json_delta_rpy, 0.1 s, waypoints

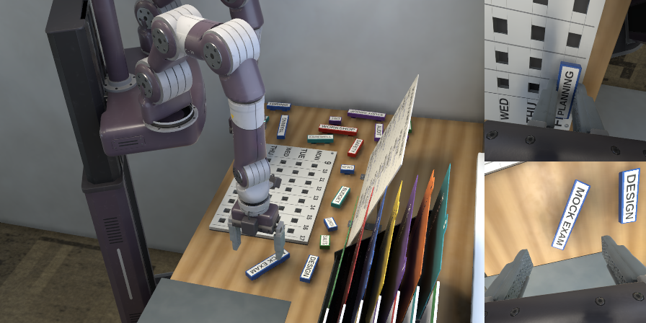R 217 -423 78, 0 0 -100, 87 -49 -1, 94. L 260 14 36, 0 0 -100, -90 43 0, 24. Base. Camera 115 -1491 1106, 6 81 -59, 99 -14 -8

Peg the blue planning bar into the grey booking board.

{"right": {"position": {"x": 0.8, "y": -0.1, "z": -0.8}, "rotation": {"roll": 0.1, "pitch": 0.2, "yaw": 0.1}}, "left": {"position": {"x": 0.1, "y": -0.1, "z": -0.2}, "rotation": {"roll": 0.0, "pitch": -0.1, "yaw": -0.3}, "grip": 0.00}}
